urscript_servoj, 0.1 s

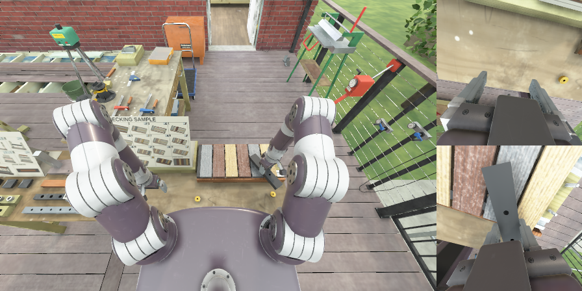R joints 11 36 32 100 1 11 -44, 399 -255 108, 0 0 -100, 53 -85 0, 43. L joints 30 30 35 119 -3 -4 -26, 285 315 115, 1 0 -100, 1 -100 0, 94. Torso joints 854. Base. Head 0 55. Camera 15 0 879, 57 0 -82, 0 -100 0
servoj([0.1969, 0.6356, 0.5594, 1.7451, 0.0110, 0.1971, -0.7657]) # right
rq_move(138) # right
servoj([0.5173, 0.5215, 0.6083, 2.0781, -0.0603, -0.0750, -0.4508]) # left
rq_move(0) # left
set_torso([0.854])
set_base([0.000, 0.000, 0.0000])
set_head([-0.0002, 0.9583])

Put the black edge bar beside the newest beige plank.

servoj([0.2277, 0.6804, 0.5241, 1.6436, 0.0048, 0.2861, -0.6252]) # right
rq_move(166) # right
servoj([0.5175, 0.5288, 0.5853, 2.0960, -0.0541, -0.0768, -0.4571]) # left
set_torso([0.852])
set_base([0.000, 0.000, -0.0001])
set_head([-0.0013, 0.9584])
